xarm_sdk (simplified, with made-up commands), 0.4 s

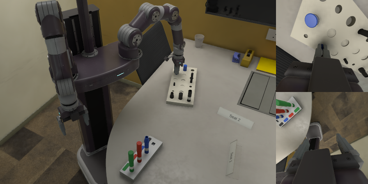R 341 -262 319, 0 0 -100, 0 -100 0, 94. L 1 590 47, 0 0 -100, 93 -36 0, 8. Base. Camera 1148 -443 1184, -64 40 -65, 54 84 -1
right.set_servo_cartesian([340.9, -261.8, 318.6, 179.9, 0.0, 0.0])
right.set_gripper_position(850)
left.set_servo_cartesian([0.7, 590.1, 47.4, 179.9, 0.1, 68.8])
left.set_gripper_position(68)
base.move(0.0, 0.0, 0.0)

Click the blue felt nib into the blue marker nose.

right.set_servo_cartesian([340.9, -261.8, 318.6, 179.9, 0.1, 0.0])
left.set_servo_cartesian([1.7, 589.4, 69.0, 179.9, 0.1, 66.0])
left.set_gripper_position(3)
base.move(0.0, 0.1, 0.0)
